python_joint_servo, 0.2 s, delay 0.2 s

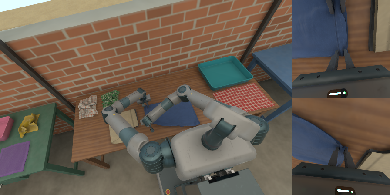R joints 71 -17 -116 83 -130 81 -67, 493 205 20, 43 -7 -90, 0 100 -7, 22. L joints 71 34 -99 84 -105 64 -125, 645 195 17, 5 -7 -100, 0 100 -7, 23. Torso joints 794. Base. Camera -56 225 1198, 56 -4 -83, -23 -97 -11
right.servo_j([1.244, -0.304, -2.031, 1.450, -2.266, 1.420, -1.166])
right.gripper.move(0.022)
left.servo_j([1.238, 0.586, -1.726, 1.473, -1.831, 1.123, -2.186])
left.gripper.move(0.023)
torso.move(0.794)
base.move(0.000, 0.000, 0.000)

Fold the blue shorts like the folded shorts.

right.servo_j([1.243, -0.291, -2.033, 1.456, -2.260, 1.414, -1.172])
right.gripper.move(0.012)
left.servo_j([1.234, 0.577, -1.726, 1.465, -1.831, 1.120, -2.186])
left.gripper.move(0.012)
